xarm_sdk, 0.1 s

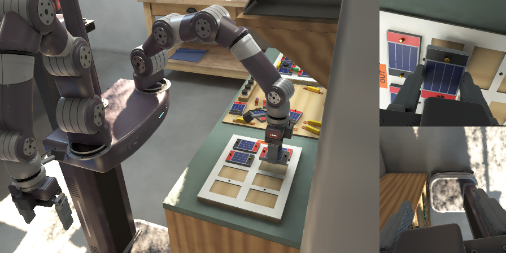R 102 -422 158, 0 1 -100, -99 -17 0, 94. L 534 92 82, 0 4 -100, -2 -100 -4, 55. Base. Camera 680 -792 782, -37 75 -56, 91 40 -7
right.set_servo_cartesian([101.7, -422.5, 158.1, -179.8, 0.5, -80.2])
right.set_gripper_position(850)
left.set_servo_cartesian([534.4, 92.1, 81.8, -177.5, 0.2, -1.2])
left.set_gripper_position(496)
base.move(0.0, 0.0, 0.0)

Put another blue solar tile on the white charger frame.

right.set_servo_cartesian([101.8, -422.6, 158.0, -179.8, 0.5, -80.2])
left.set_servo_cartesian([533.6, 92.4, 63.4, -177.4, 0.2, -0.9])
left.set_gripper_position(360)
base.move(0.0, -0.1, 0.0)
